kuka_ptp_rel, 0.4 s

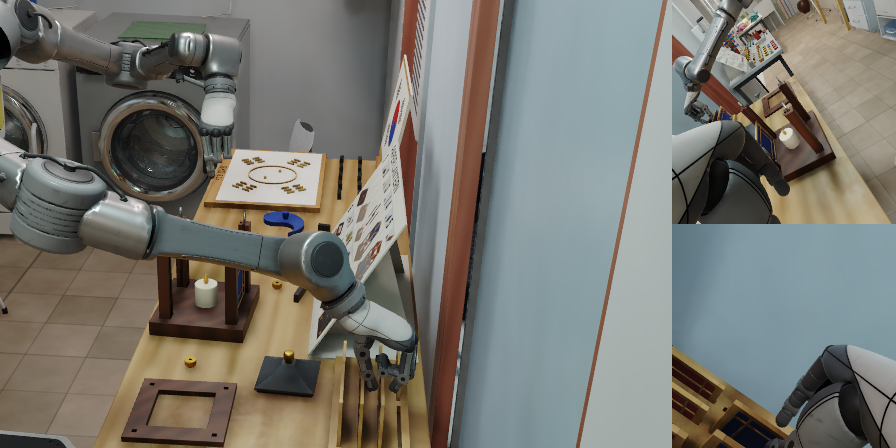R joints 66 42 -79 57 61 -39 42, 859 -309 97, 0 -1 -100, 100 3 0, 5, tips 16 35 135, 17 66 135, 7 47 80, -11 44 71. L joints 23 62 -18 131 90 -77 -25, 481 249 202, 0 0 -100, -17 98 0, 17, tips 15 -27 134, 16 -75 136, 7 -46 80, -11 -44 71. Torso joints 760. Base. Camera 848 -1397 842, -6 91 -41, 100 9 4

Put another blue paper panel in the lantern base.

R: PTP_REL {A1 -0.14, A2 -0.03, A3 0.00, A4 0.02, A5 -0.19, A6 0.09, A7 0.14}
R: GRIP(3.2)
R: SET_thumb({thumb_x 0.5, thumb_y 3.4, thumb_z 0.0})
R: SET_index({index_x 0.5, index_y -1.3, index_z 0.4})
L: GRIP(17.2)
